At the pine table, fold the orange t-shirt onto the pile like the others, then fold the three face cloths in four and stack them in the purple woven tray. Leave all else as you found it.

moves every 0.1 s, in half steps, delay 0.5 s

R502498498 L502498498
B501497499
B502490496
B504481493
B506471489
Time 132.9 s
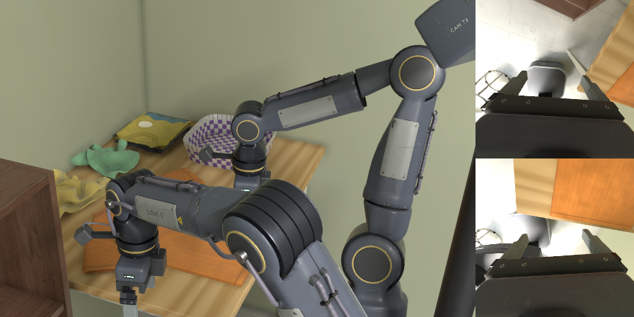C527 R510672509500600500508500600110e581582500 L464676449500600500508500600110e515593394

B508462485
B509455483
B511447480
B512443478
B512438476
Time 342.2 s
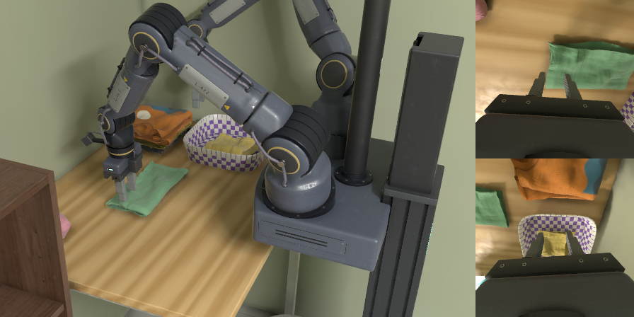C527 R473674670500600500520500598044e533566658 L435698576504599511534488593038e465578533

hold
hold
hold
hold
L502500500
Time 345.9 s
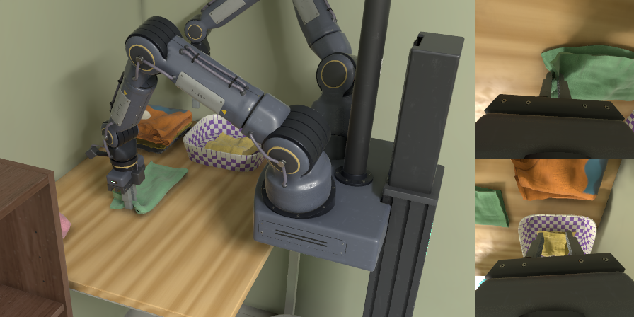C527 R473674670500600500520500598044e533566658 L435709580504599512533487594011e461586538

L504492501
L505486505498502500500
L506482511496502501500
L508476513
L508470515
L508468517498500502500
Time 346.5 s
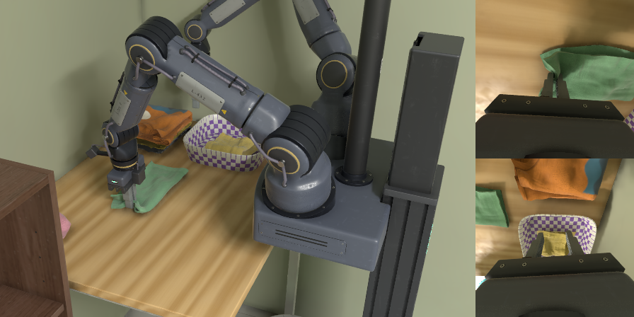C527 R473674670500600500520500598044e533566658 L435709581504599512533487594006e461586539

L511468523
L514470526498500500500
L514472528496500501500
L512474529
L509484519
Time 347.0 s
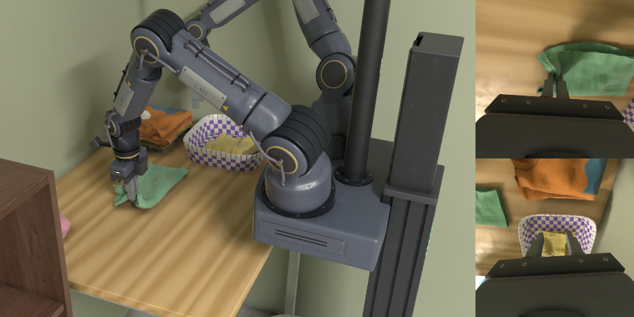C527 R473674670500600500520500598044e533566658 L437703584504599510533489594006e464583541

hold
hold
hold
L502498498
hold
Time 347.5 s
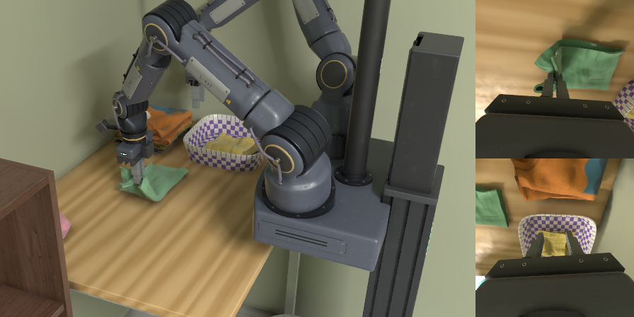C527 R473674670500600500520500598044e533566658 L439696591503600508534492594006e469578546

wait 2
L506488513
L514478532498500502500
L518478542496500502500
L518486544
L520494542498500500500
L520498544498500502500
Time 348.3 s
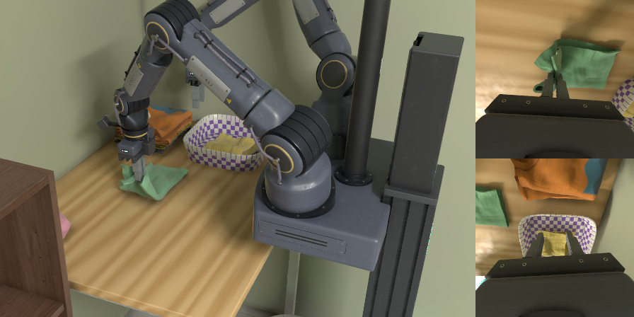C527 R473674670500600500520500598044e533566658 L440695592503600508534492594006e470578546

L520502542496500502500
L517506540
L515512536498502500500
L515514534
L514516530498500502500
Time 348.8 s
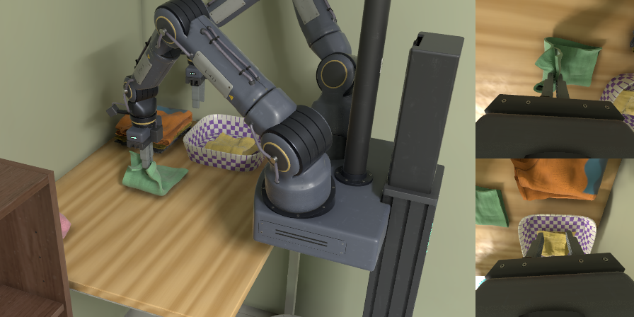C527 R473674670500600500520500598044e533566658 L444691603502600505534494594006e474578553

L514518526
L511520521498500502500
L509520519
L508520515498500500500
L507518511498500500500
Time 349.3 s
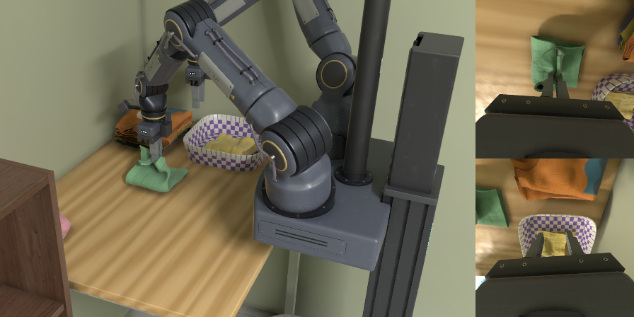C527 R473674670500600500520500598044e533566658 L448694615501600503534497594006e478582563

L505516507
L503512506
L502506502498500500500
hold
hold
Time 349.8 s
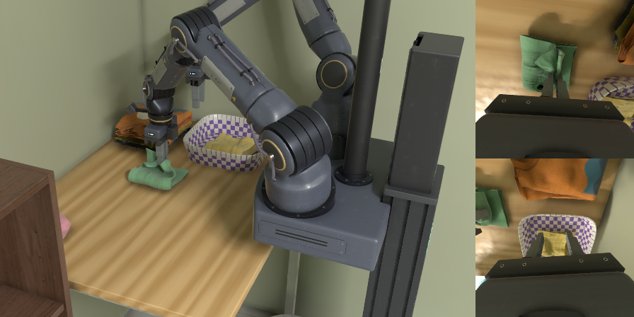C527 R473674670500600500520500598044e533566658 L451700621500600501534499594006e480588569

hold
L502498498500500500510
L502498498502500500516
hold
L500498498500498502528
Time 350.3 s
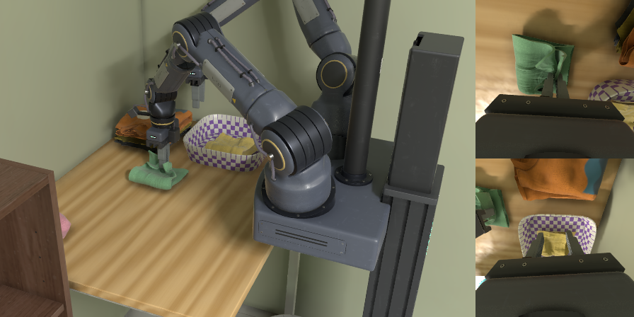C527 R473674670500600500520500598044e533566658 L452702623500600500534500594006e480591572

hold
L502500498500500500500
hold
hold
hold
hold
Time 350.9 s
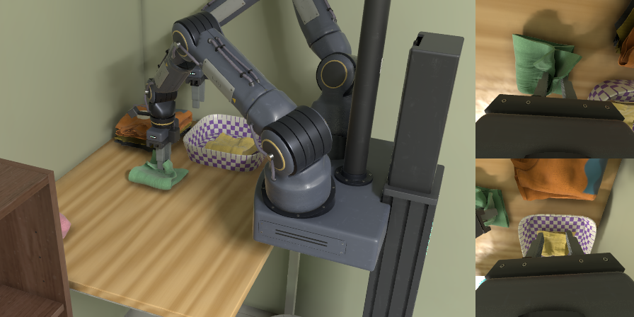C527 R473674670500600500520500598044e533566658 L452702623499600500533500594032e480591571

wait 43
L502498498500500500511
hold
hold
hold
L500498498500500500511
hold
hold
hold
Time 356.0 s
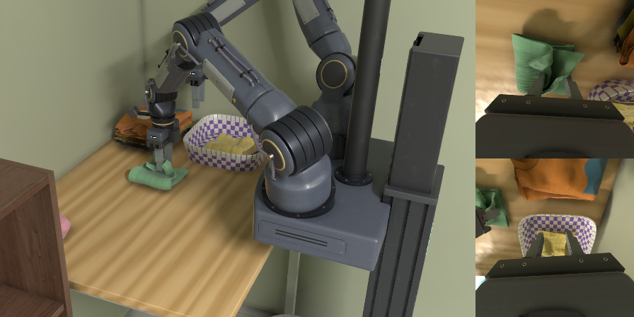C527 R473674670500600500520500598044e533566658 L452702623500600500533500594045e480591571

hold
R502498502500502500500 L502500500500500500497
R504498503500504500500 L502500502
R505500507500504500500 L504500503
R505498509500504500500 L505500505502502500497
R505498509500504500500 L505500507
R507498509500504500500 L505500507500500500495
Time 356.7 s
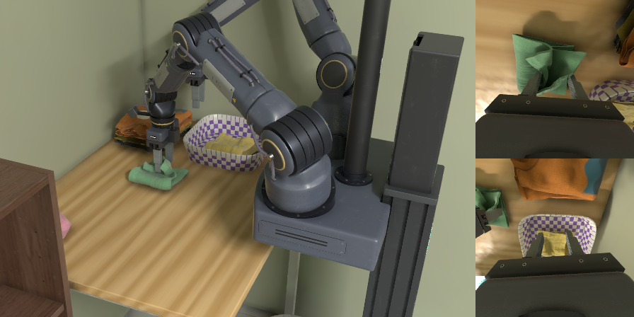C527 R473674670500600500520500598044e533566658 L452702623500600500533500594056e480591571

R507498509500504500500 L507500511
R507498509502504500500 L508500513500500500495
R507498509502504500500 L508500513
R505498509500504500500 L506500513500500500496
R505498509500504500500 L506498517
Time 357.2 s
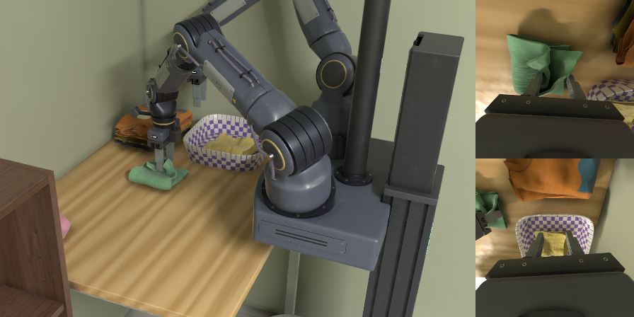C527 R474674673500600499524500597044e534567659 L452703625500600500534500594045e480592572

R507498507500504500500 L508498517500500500495
R507498507 L508498515
R505498505500502502500 L507500511502500500495
R504498503 L505498509
R504496503500502500500 L503496508
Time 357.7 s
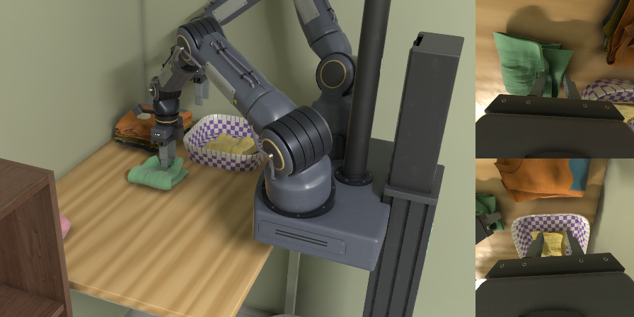C527 R475674676500600500528500596044e535567660 L454703629500600500534500594036e482595575

L503486506
R502498500 L502474504504500499500
R502498500 L502466502506500499500
L502468500504500499500
L502480500
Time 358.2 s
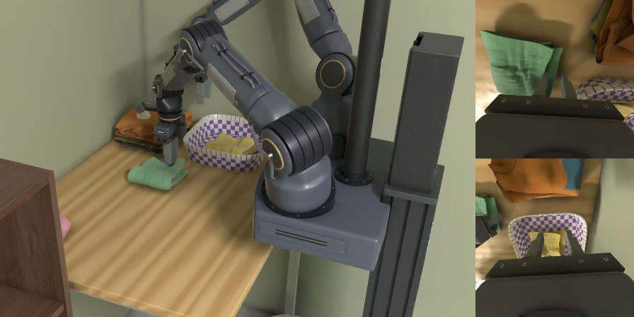C527 R477674678500600500530500595044e536567660 L455703633500600501534499594026e483597577

hold
hold
hold
R499498494 L498490488
R499500490 L495482478
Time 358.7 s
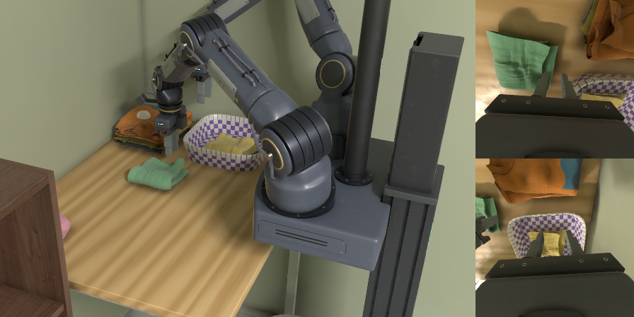C527 R477674679500600500531500595044e536567661 L456697635501600503534497594026e484593575

R496500484 L488474467
R493500481 L484468456500500498503
R491500475 L481466448
R490500471502500500500 L481470444500498500500
R485500466 L478476440500498502500
R482502458502500500500 L476480439500500502500
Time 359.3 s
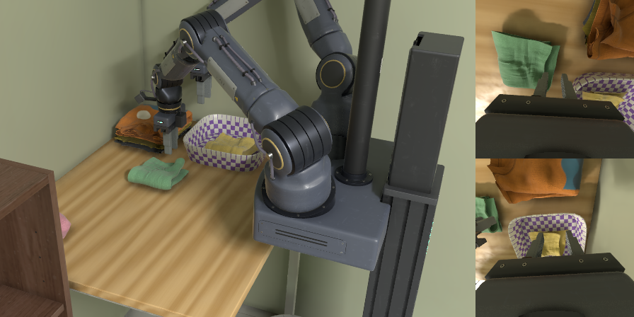C527 R476674678500600500531500595044e536567661 L455695633501600503534497594026e483590574

R477504447502500500500 L473482433501500504500
R472506437504502499500 L470482427501500506503
R468508427 L468484422501500508500
R466510422504502499500 L463486418501500510500
R466510422504504499500 L465488418501500510500
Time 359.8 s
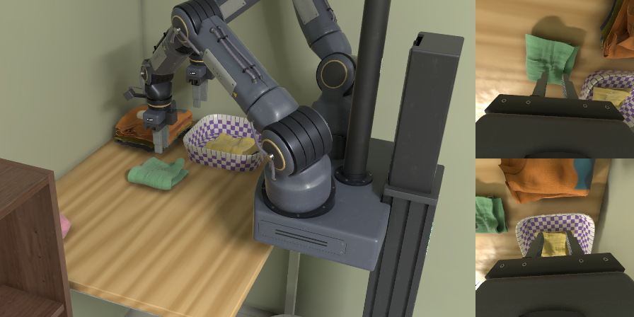C527 R473675671500600500531500595044e533566658 L450687619501600504533496594029e481580564

R463510420504502498500 L463488416499500510500
R466512424504502498500 L463492416499500510500
R469514429506502499500 L463496418501500508503
R471518433506500499500 L463496418501500508500
R471522433506500499500 L463498416501502508500
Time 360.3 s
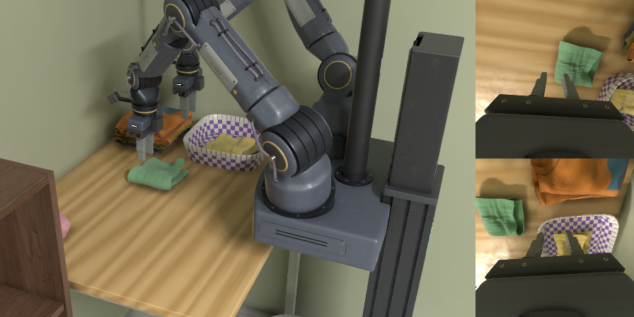C527 R465677654501600503532497595044e524566650 L441683600495600505534497594032e479571551

R471528433506500497500e454530458 L458498413501504510500
R471534431506500497500e452536456 L456498409501504510500
R471538431508500499500e453540448 L454498407501506510500
R474536437508500499500 L458500413501506508500
R479534444506500497500 L464498422501506508500
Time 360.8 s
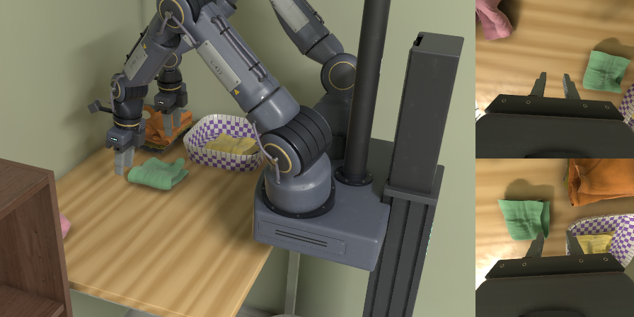C527 R456681634503600508533491594044e512570638 L431681577486599505534500594035e477565538

R482530452506500497500 L467498434501506508500
R487522465 L476498453501504506500
R491514479502500500500 L486498472501502504500
R497506490 L494498487
hold
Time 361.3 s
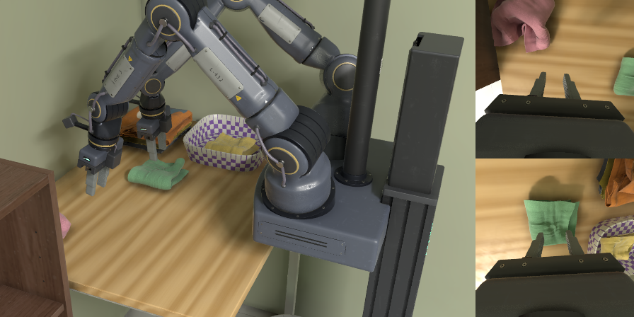C527 R448691616505599515533484593044e500579624 L419682552478597508538501592035e475564521

L502498502500500500500
hold
hold
L502498500
R502500504
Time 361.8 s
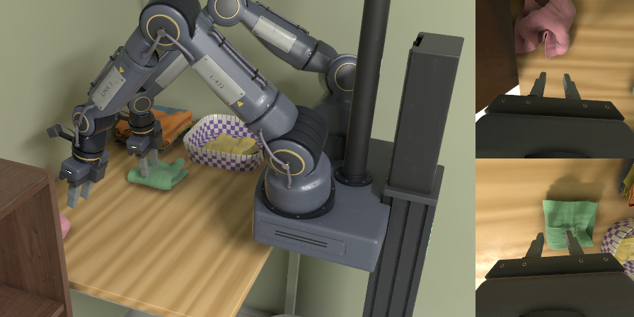C527 R444696607507598518533481592044e495586616 L413682540474596509542502591035e473565512

hold
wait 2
R502516502500498502503
R502534502500498502504
R502544504
R502538504
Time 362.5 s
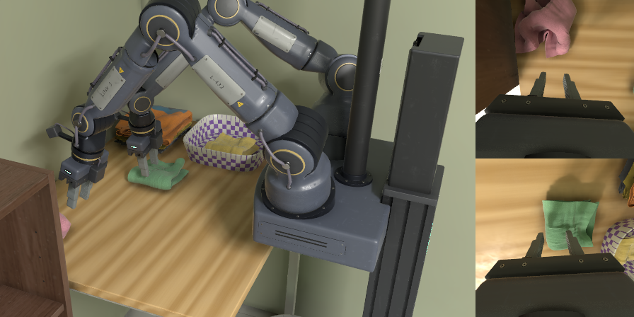C527 R444696607507598518533481592044e495585617 L413682540474596509542502591035e473565512

R502524502
hold
hold
hold
hold
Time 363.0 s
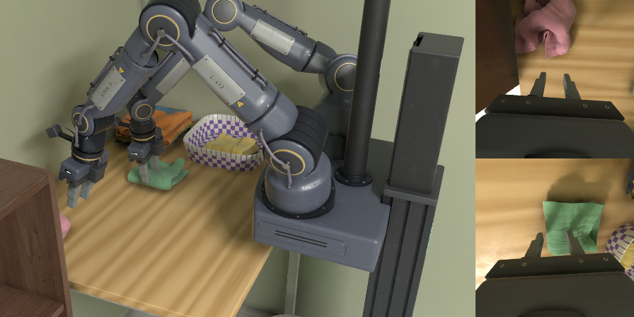C527 R444701608506598518533481593046e493589616 L413681540474596509542502591035e473565512

hold
R502500502
R502506502
R502510500
R502508500
R502504502
R504504501
hold
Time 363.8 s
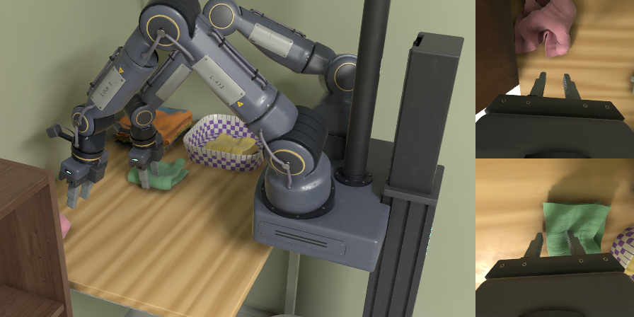C527 R444706608506598518533481593048e492591616 L413681540474596509542502591035e473565512

R502504500
hold
hold
hold
hold
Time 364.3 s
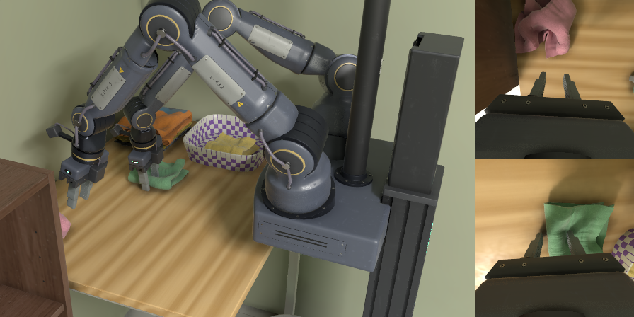C527 R444708608506598518533481593048e491593615 L413681540474596509542502591035e473565512

R504502501500500500495
R504504503
R505504505500500500490
R505504507
R505504505498500500493
R505504505
R505504505498500502494
R505506507
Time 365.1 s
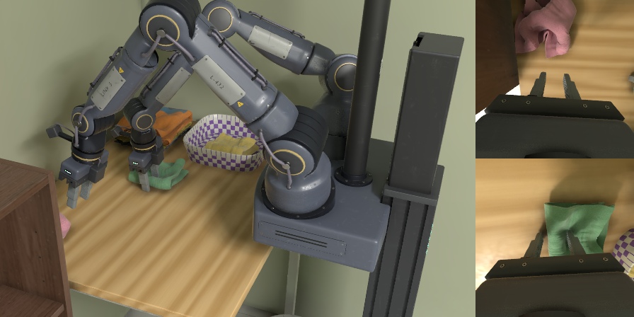C527 R444708608506598519533480592047e491593615 L413682540474596509542502591035e473565512

R505506505498500500495
R507506507
R505506507500500500493 L502498502
R507506509500500500500
R507506507500500500493
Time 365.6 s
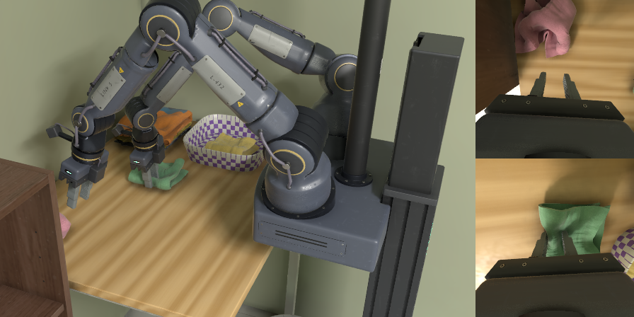C527 R445708610506598519533480592028e491592616 L413682540474596509542502591035e473565512

R507504509
R505506507498500500492
R505506505498500500492
R506506501500500500495
R504504501500500500495
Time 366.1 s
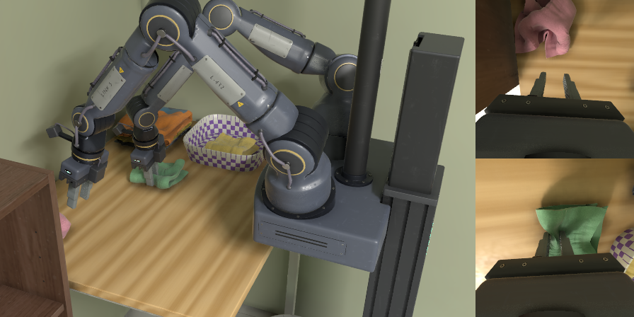C527 R445708611506598519533480592016e492592617 L413682540474596509542502591035e473565512

R504504501500500498495
hold
hold
hold
hold
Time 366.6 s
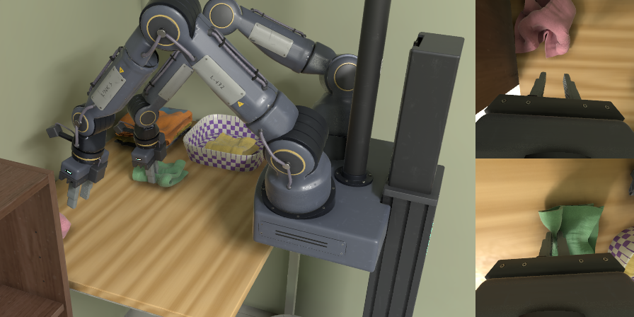C527 R446708612506598519533480592010e492591618 L413681540474596509542502591035e473565512

hold
R504498501
R504494501
R504490503502500500500
R507480505504500499500
R507472505504500499500
R505466507506500497500
R507458511509500495500
